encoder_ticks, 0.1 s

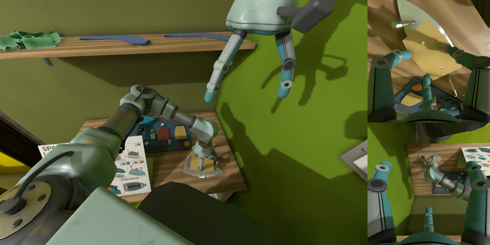R joints 161 -3 -132 83 -43 99 109, 383 22 556, 0 0 -100, 0 100 0, 142, tips 0 -82 147, 71 41 147, -71 41 147. L joints 84 25 -111 106 101 -81 116, 448 80 75, -1 -1 -100, -99 -17 1, 77, tips 0 51 147, 37 -26 146, -34 -26 146. Torso joints 398. Base. Camera 113 23 680, 64 31 -70, 42 -91 -1
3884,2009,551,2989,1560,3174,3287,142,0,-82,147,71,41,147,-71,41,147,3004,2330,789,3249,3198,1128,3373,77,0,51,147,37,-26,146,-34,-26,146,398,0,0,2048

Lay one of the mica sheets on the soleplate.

3884,2009,551,2989,1561,3174,3287,142,0,-82,147,71,41,147,-71,41,147,2980,2327,786,3233,3171,1141,3367,62,0,28,143,16,-9,140,-16,-10,140,398,0,0,2048
